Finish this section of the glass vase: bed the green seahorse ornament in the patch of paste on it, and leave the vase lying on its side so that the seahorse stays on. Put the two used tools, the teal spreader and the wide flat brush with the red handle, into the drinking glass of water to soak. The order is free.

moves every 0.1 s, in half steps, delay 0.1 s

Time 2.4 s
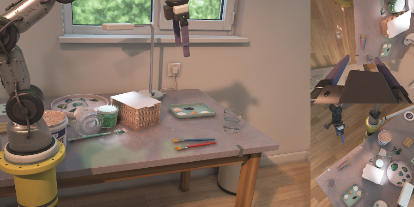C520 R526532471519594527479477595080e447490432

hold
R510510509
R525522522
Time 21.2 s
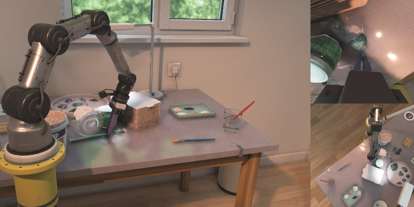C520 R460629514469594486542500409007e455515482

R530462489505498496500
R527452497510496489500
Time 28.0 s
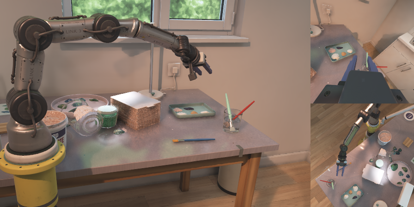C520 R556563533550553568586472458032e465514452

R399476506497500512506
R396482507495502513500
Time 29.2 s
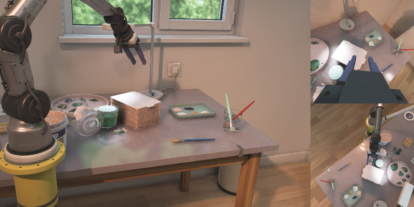C520 R490558539536577552589489456038e433486447

R399524514479508516500
R399528514477510517500
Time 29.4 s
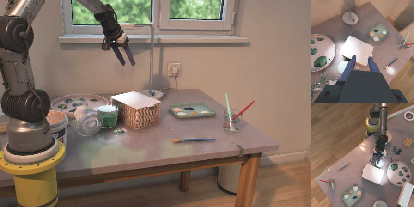C520 R476561540532584543588490453038e430486449

R398530513475510518500
R398534513472510517500
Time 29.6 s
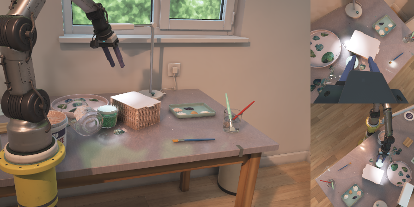C520 R464564542529590534587491451038e428486453

R400538512471510518500
R404542510471512518500
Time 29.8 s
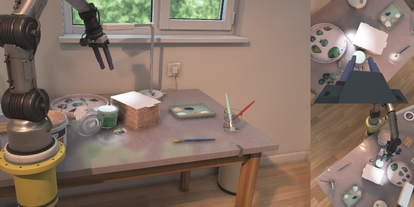C520 R453568543524594523585491448038e426488460

R408542510471512518500
R411546511473510514500
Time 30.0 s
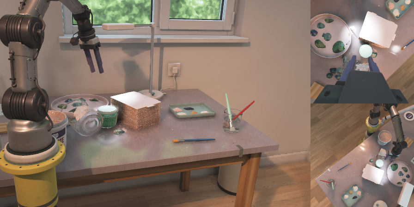C520 R445571544520597514584490446038e424491467

R415550512479508512500
R420558512488506508500
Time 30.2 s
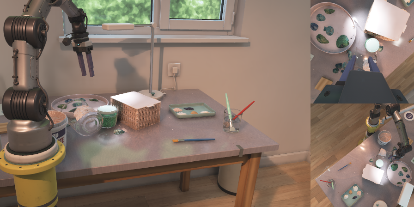C520 R435576545515599502582489444038e422495475

R424566512495502504500
R432574511499500503500
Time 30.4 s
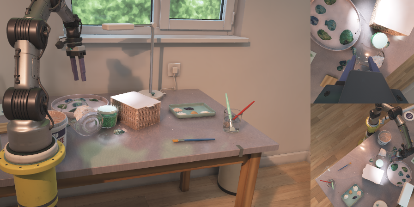C520 R425582546511599494580487442038e418499481

R444584507
R460590503
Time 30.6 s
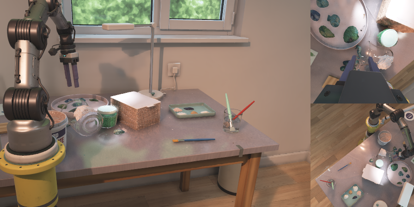C520 R415592548510599493580487442038e415503484

R473592499
R487582495
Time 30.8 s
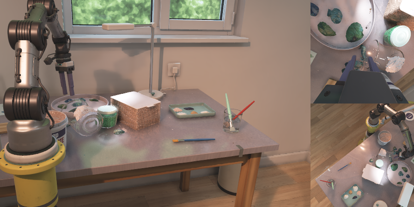C520 R411599548510599493580487442038e412508487

R499566492500500500500
R504540494
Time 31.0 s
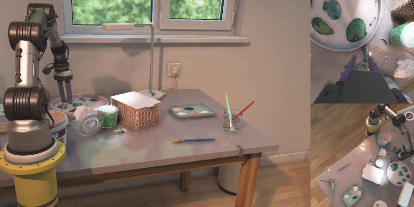C520 R409611547510599493580488442038e411512490

R503520497
hold
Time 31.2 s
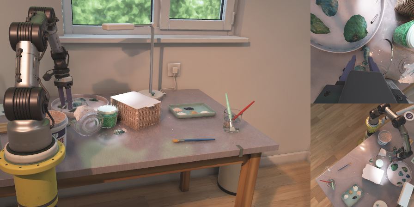C520 R409617547510599493580487442038e411514491

hold
hold
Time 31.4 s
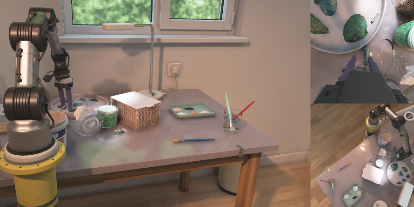C520 R409617547510599493580487442038e411515491

R505520491
R508542483500498500500
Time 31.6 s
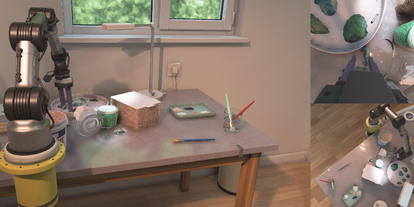C520 R409617547510599493580488442038e411515491

R507552486
R504548494
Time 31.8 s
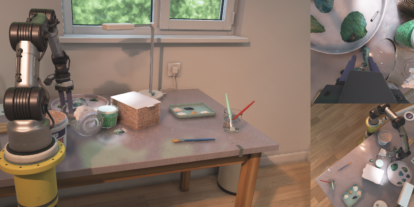C520 R410622545510599493581487442038e411516491

R501536497
R499520498500496500500
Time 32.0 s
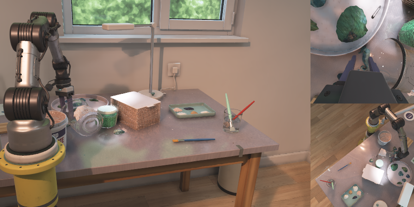C520 R410626544510599493581487442038e411519493

R494510501500486500500
R488506503500474500500
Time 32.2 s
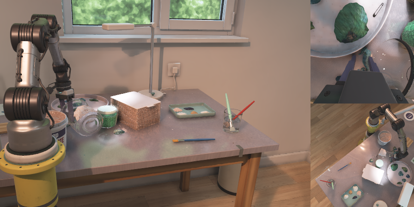C520 R411630544511599493581487443038e411520493

R484506503501468502500
R483506501501466502500
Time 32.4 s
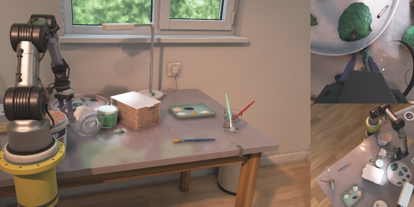C520 R409630544511599494586487451038e410520493

R482506499500466500500
R481506497500464500500
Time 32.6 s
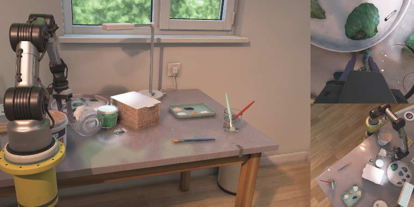C520 R408630545512599496592487463038e409520493

R483506497499464503500
R483506497499466503500
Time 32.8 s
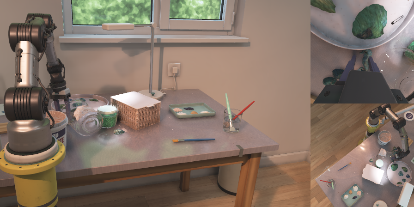C520 R406630544513599498596487475038e408519492

R483506497500466500500
R485504496498470501500
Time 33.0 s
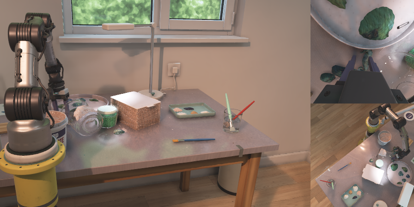C520 R404630544513599499598487488038e407519491

R491498495499484503500
R498490496497498503500
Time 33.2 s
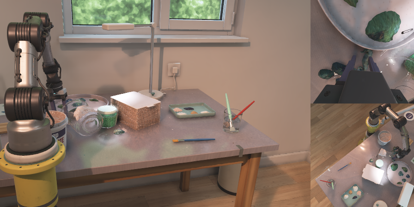C520 R403630544513599500599487500038e406519491

R504486498494508505500
R507488497488516508500
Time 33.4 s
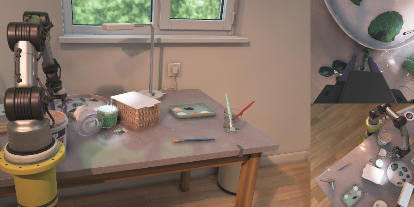C520 R402629543512599499599488501038e406518491

R509490496485522511500
R509492496483524512500
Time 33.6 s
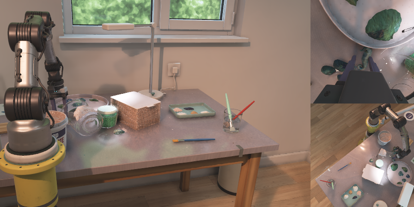C520 R403627543509599494600491496038e408518492

R510494498483526510500
R510494498483524510500
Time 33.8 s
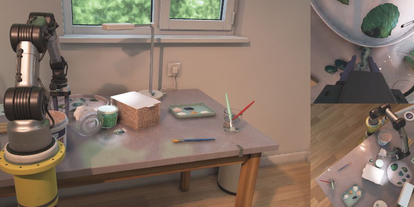C520 R404627543504599487599495487038e410519494

R509494496485520511500
R507496497489518509500
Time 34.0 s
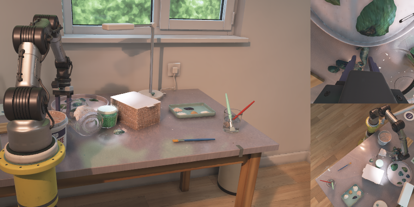C520 R405626542498598481598497478038e413521496

R504500498494510505500
R500502500498504501500
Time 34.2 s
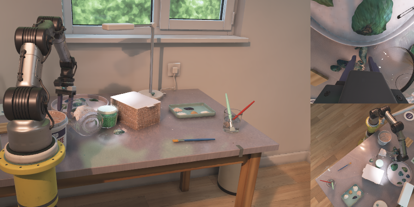C520 R406625542494597477596500473038e415522498

R500502500
hold
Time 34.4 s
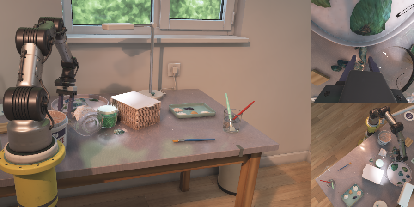C520 R406626542492597476595500470038e415523498

hold
R501512502500498500500
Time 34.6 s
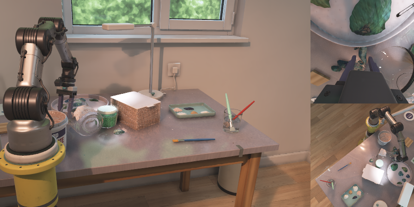C520 R406626542492597476595500470038e415523498

R502524504500496500500
R503524501
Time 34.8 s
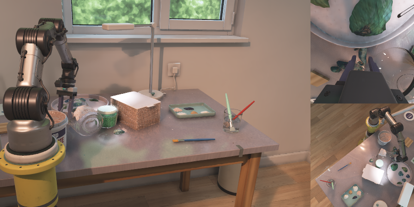C520 R406628542493597476596500471038e415523498

R501518502
R501512502
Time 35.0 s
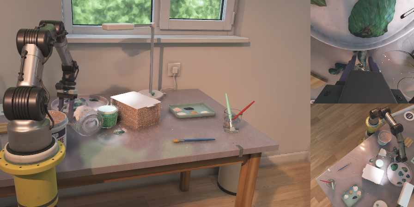C520 R407629542493597476596500471038e415525499

R500506500
R500506500500500500488
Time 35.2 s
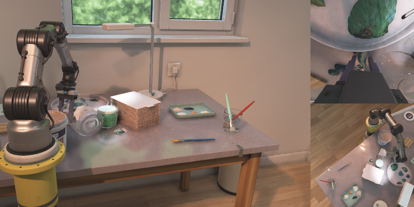C520 R407630542493597476596500471038e415526500

hold
hold
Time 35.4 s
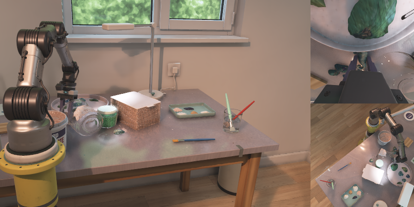C520 R407630543493597476596500471028e415526500

hold
R499506498500500500497
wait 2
R494496496
R489484496
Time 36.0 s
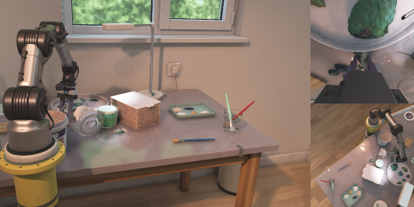C520 R407630543493597476596500471028e415526500

R488468499
R492456501
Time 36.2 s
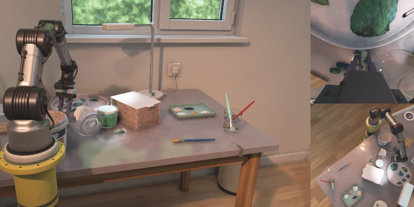C520 R405628542493597475596500471028e414525499

R491440509
R490428513498498501500
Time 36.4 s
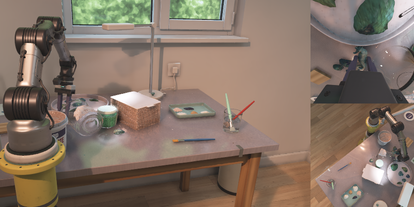C520 R404623542493597476596500471028e414522498

R493422514500490500500
R497422508502482499500
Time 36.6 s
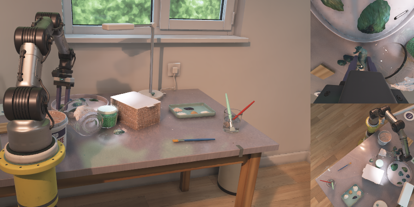C520 R403614544493597475596500473028e414519497

R503426501502476499500
R510432493503470501500
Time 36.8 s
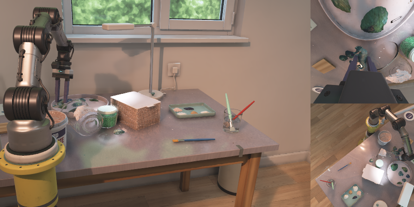C520 R403605545495597476598500481028e413515495

R519438485501468502500
R527442481502468499500
